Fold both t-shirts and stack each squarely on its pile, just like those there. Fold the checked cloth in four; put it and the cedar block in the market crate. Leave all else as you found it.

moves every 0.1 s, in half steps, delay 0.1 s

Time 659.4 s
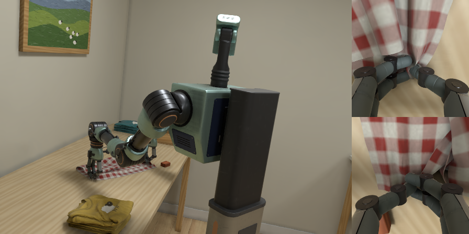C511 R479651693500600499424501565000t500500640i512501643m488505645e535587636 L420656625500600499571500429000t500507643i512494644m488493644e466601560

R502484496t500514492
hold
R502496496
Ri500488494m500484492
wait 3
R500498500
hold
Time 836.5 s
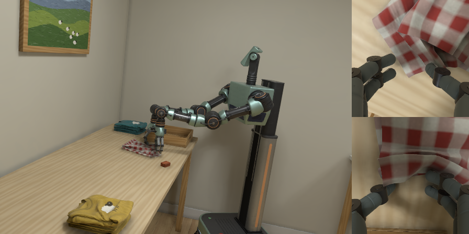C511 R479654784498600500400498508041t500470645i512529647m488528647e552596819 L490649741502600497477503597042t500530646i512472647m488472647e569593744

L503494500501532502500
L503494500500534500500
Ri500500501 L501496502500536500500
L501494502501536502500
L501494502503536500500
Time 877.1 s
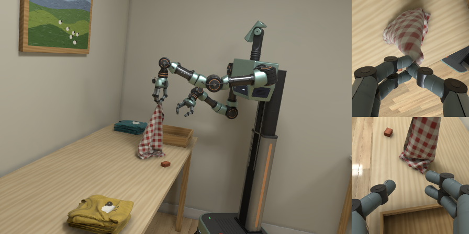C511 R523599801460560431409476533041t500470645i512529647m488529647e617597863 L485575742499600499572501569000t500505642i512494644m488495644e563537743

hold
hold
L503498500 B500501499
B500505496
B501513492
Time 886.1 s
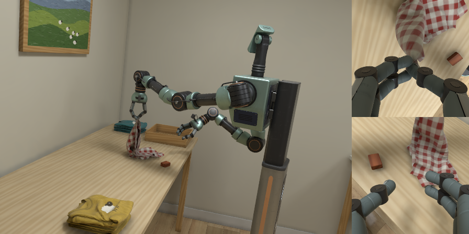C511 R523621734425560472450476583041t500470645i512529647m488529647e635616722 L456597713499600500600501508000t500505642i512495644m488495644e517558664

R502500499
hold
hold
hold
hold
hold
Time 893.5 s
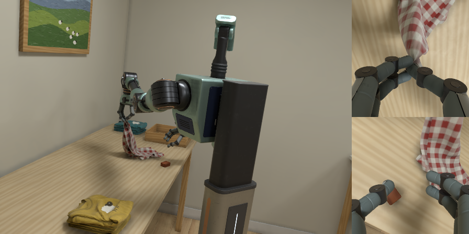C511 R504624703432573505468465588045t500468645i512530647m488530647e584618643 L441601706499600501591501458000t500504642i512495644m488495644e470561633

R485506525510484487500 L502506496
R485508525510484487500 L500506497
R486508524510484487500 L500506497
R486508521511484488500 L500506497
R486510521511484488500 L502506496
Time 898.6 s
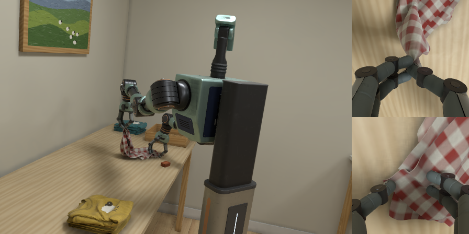C511 R488653731475596509409473532042t500471645i512530647m488530647e554600663 L441610706499600501591501458000t500504642i512495644m488495644e470565632

R522506492
R525508493t500494501
R525508493t500493501
R525510493t500492501
R522510492t500491502
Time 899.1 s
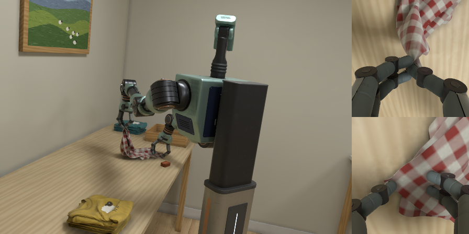C511 R492653730474596510409472531041t500472645i512530647m488530647e557603662 L440610706499600501591501458000t500504642i512495644m488495644e470565632

R522510492t500490502
R518510493t500489502
Rt500488502
Rt500487502
Rt500486502
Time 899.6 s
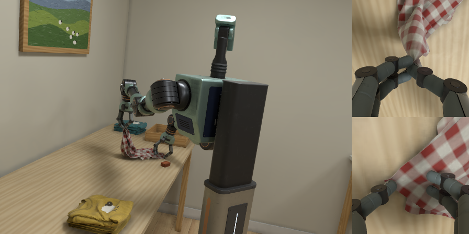C511 R496653730474596510409472532042t500471644i512530647m488530647e559605660 L440610706499600501591501458000t500504642i512495644m488495644e470565632

hold
Rt500486503
hold
Rt500486502
Rt500486502 Lt500482490
hold
Rt500486502
R509512495t500485502
R512510493 Lt500482489m500515493
R516510492t500485501
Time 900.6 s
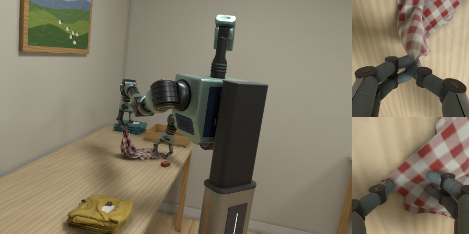C511 R496653729474596510409473532046t500468646i512530647m488530647e559605660 L440610706499600501591501458000t500504642i512495644m488495644e470565632

R519510492 Li500515493
R522512492t500488501
R525512490t500490501
R528512490t500491501
R528512490t500492501
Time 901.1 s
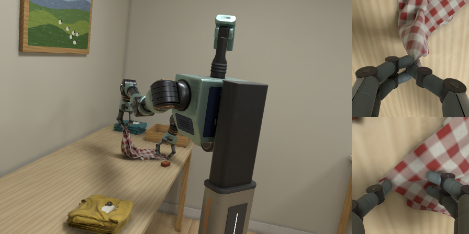C511 R500652728474596510409473532048t500465646i512530647m488530647e562607659 L440610706499600501591501458000t500504642i512495644m488495644e470565632

R528512490t500493501
R528512490
R528512490t500493501
R528512490t500493501
R526512491
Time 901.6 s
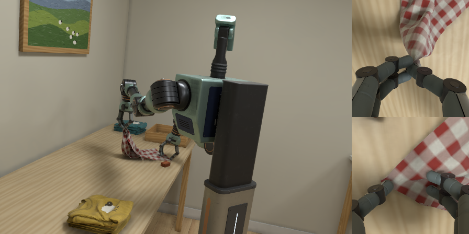C511 R505653727474596510409473532046t500468645i512530647m488530647e566609657 L440610706499600501591501458000t500504642i512495644m488495644e470565632

R525512493
R522510492t500492502
R516510495
hold
R506510495
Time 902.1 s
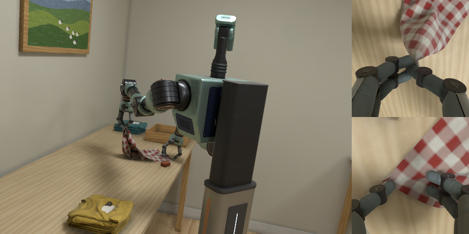C511 R509653726474596510409473532043t500470645i512530647m488530647e569611656 L440610706499600501591501458000t500504642i512495644m488495644e470565632

R506508495t500490502
hold
hold
Rt500490502
hold
hold
Rt500490502
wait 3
Rt500489501
L503500497
L503504497
R505510496497498497500 L503510497
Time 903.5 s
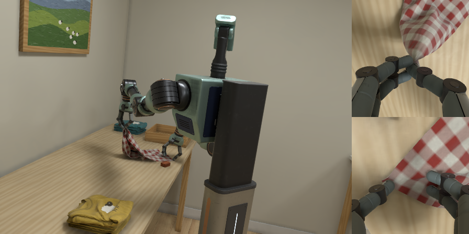C511 R509653726474596510409473532044t500469645i512530647m488530647e569611656 L441611706499600501591501458000t500504642i512495644m488495644e470565632

R505510496498498494500 L504516499
R503510495497498493500 L506522498
R503510495497498493500 L506526498
R502510496497498493500 L506526498
R502510496497498490500 L507526499
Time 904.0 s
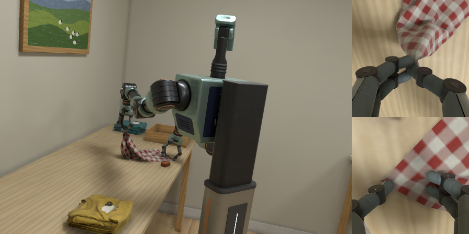C511 R509653726480598507407479530046t500468645i512530647m488530647e566609658 L441617706499600501591501458000t500504642i512495644m488495644e471567632

R503510495497498490500t500492502 L509528498
R503510495497498490500 L506528498
R503510495497498490500 L507528497
R502512496496496488500t500493501 L506528498
R502512496494496487500 L506526498
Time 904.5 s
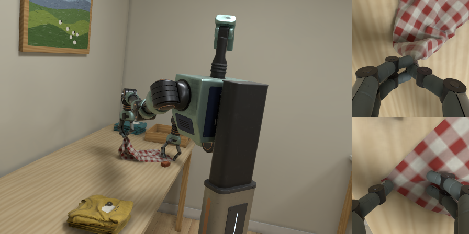C511 R509654726488599505405487529046t500467646i512530647m488530647e563607659 L443624706499600501591501458000t500504642i512495644m488495644e472569631

R502512496494496487500 L506522498
R505510496494498487500t500494501 L506518498
R505510496497498490500 L503512497
R503508495498498494500t500495501 L503506497
Rt500498501
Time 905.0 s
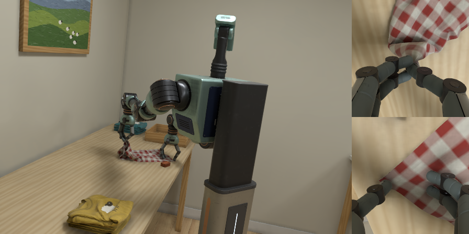C511 R508655726499600501404498527049t500464646i512530647m488531646e558603662 L443629706499600501591501458000t500504642i512495644m488495644e472570631

Rt500501500i500498499m500499500
Rt500506499i500495499m500496500
Rt500509498i500493499m500494499 L500498497
Ri500495499
Rm500495500
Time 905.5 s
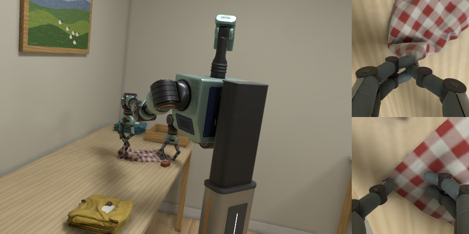C511 R508655726499600501404498526039t500470645i512525646m488528646e558603662 L444629706499600501591501458000t500504642i512495644m488495644e472570631

R505508496t500501500i500498500
Rm500498501
Rt500499501i500500501
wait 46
Rt500501500i500499500m500497500
Rt500504499i500496499m500495500
R505508496t500506499i500495499m500493500
Rt500511497i500491498m500490498
R505508496t500514496i500488497m500487497
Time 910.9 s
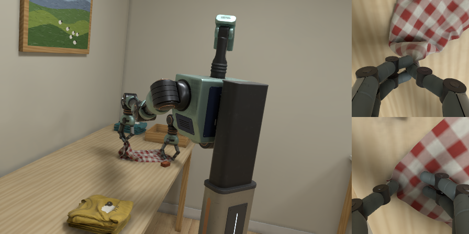C511 R508655726498600501404498526027t500477644i512520646m488523645e558603662 L444629706499600501591501458000t500504642i512495645m488495644e472570631

Rm500489498
R503506497t500506499
Rt500501501i500498500m500497501
Rt500498502i500500501m500500502
R503506497t500497502i500501502m500502502
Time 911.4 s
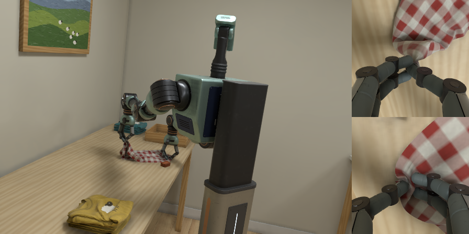C511 R508655726499600500404499526005t500488642i512510644m488510643e557603662 L444629706499600501591501458000t500504642i512495645m488495644e472570631

R503508497500500500500t500497502m500502502
Rt500497502i500502502
R503508497498500501500t500499501i500500501m500501502
Rt500502500i500498500m500498501
R503508497t500506498i500495499m500496500
Rt500508497i500494498m500494499
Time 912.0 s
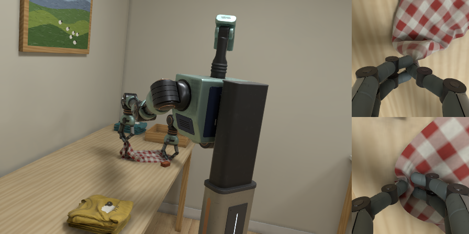C511 R508655726498600500404498526003t500488643i512508644m488509644e558603662 L444629706499600501591501458000t500504642i512495645m488495644e472570631

Rt500511496i500491497m500492498
R502506496m500492498
Rt500513494i500490496m500490497
hold
R503508497t500516492i500487494m500488495
Rt500517491i500486494m500487495
Rm500487494
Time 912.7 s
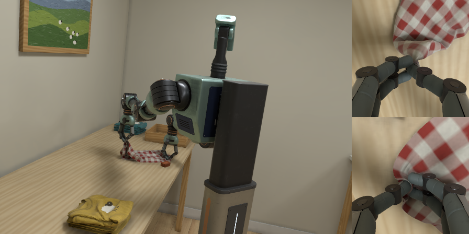C511 R508655726498600500404498526000t500493642i512505644m488505643e558603662 L444629706499600501591501458000t500504642i512495645m488495644e472570631

R503506497i500485493
Rt500518490m500487494
R503508497
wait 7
R503504497
R502500496 L502496499
R502494496
R500488497 L500494497
R499482498m500486494 L499492496
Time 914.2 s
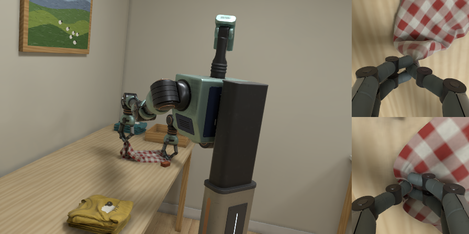C511 R508655726498600500404498526000t500493642i512504644m488505644e557603662 L443629707499600501591501458000t500504642i512495645m488495644e472570631

R497476497 L499490496
R496474498i500485493 L499490496
R496472501501500502500 L496488495501502502500
R492470506 L493488495501504502500
R489470509503502500500m500486493 L493488495501506502500
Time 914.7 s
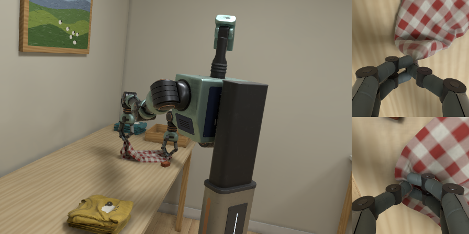C511 R507649726497600500404497526000t500493642i512504644m488504644e556602663 L442627707498600501590502457000t500504642i512495645m488495644e472570631

R486470514504502502500 L492484496501506502500
R485470517504502502500 L491484495501508502500
R482468519505502503500 L488482494503510503500
R481468521505502503500 L488484494503512503500
R481470521505500503500 L487484493503512503500
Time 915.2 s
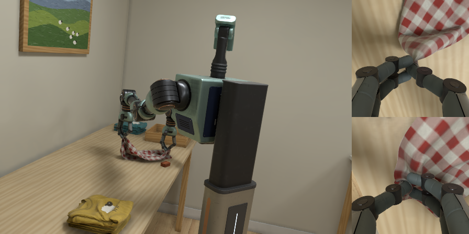C511 R502642731496600504404495528000t500493642i512503644m488504644e553598667 L440623706497600503587504451000t500504642i512495645m488495644e471571630

R484470521505500503500 L487482493503512503500
R484470518505502503500 L487482493503512503500
R484466515504502502500 L487482493503510503500
R484466513504502502500t500519490 L487482493503510500500
R484466513504502502500 L485480494503510500500
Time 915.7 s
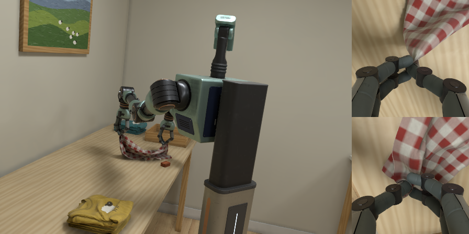C511 R498634736494600508404492528000t500493642i512503644m488504644e550593671 L436619706495600505581507442000t500504642i512495645m488495644e470572629

R484464513504500502500i500485492 L485478494503510503500
R486464511 L484480493503508503500
R486464511503500500500m500485493 L482480491501508502500
R485464510503502500500 L482476491501508502500
R485462510 L482476491501506502500
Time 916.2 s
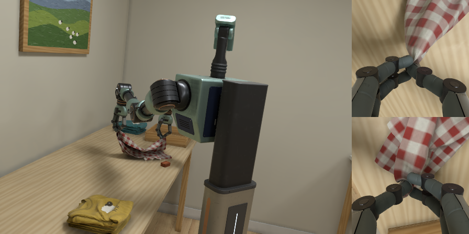C511 R494625740493599510405490529000t500493643i512504645m488504644e546587674 L431615705494600508576509436000t500504642i512495645m488495644e467571629

R488462510501500502500t500519489i500484492 L484476493501506502500
R489464509 L484474493501506502500
R489462509 L485474491501506502500
R489464506 L485476491501504502500
R489460506 L487474493501504502500
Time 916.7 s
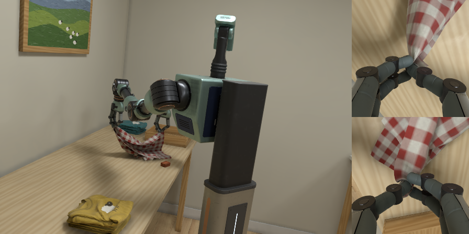C511 R490616743492599511405489529000t500493643i512503645m488504644e543580678 L427609703493599509573511432000t500504642i512495645m488495644e465570628

R490462503 L489474493501504502500
R491460505 L489472493501504502500
R493462503 L491472495501504502500
R493462503 L491472495
R493462503 L491472495500504500500
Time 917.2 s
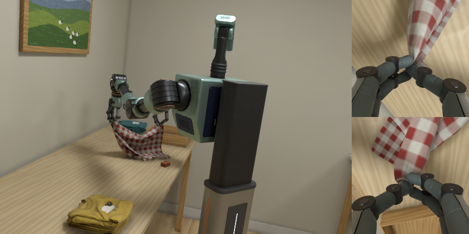C511 R488608745492599511405489529000t500493643i512503645m488504644e542574680 L423603703492599510570513430000t500504642i512495645m488495644e463568629

R493460503 L491472495
R496464501 L493472495501504502500
R497468500 L495476494
R497472500 L496478495
R497474500 L496480495500502500500
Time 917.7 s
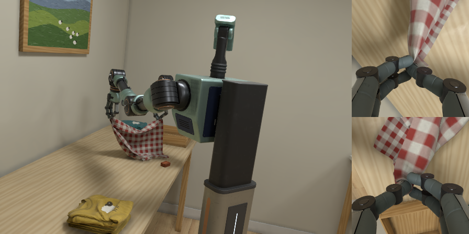C511 R486599746492599511405489529000t500493643i512503645m488504644e540567682 L421597702492599511569513428000t500504642i512495645m488495644e461565629

R499478498 L497482497
R500482497 L499486496
R500484497 L499488496501502502500
R500488497 L500490497
hold
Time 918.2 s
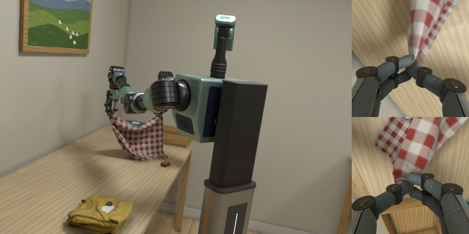C511 R485594746492599511405489529000t500493643i512503645m488504644e539563683 L420593702492599511567514427000t500504642i512495645m488495644e460562629

R503496497
L502498496
hold
hold
hold
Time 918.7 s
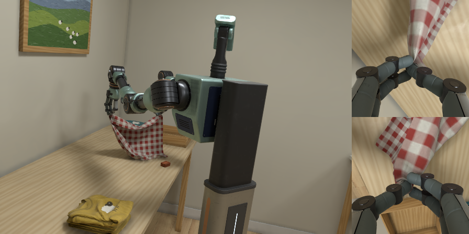C511 R485594747492599511405489529000t500493643i512503645m488504644e539563683 L420593702492599511567514427000t500504642i512495645m488495644e460562629

hold
hold
R503498497
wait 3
L503496497
R503490497e500486503 L503490497e496484501
R503480497e500474503 L503480497e496474501
R503468497e500462503 L502468496e496462501
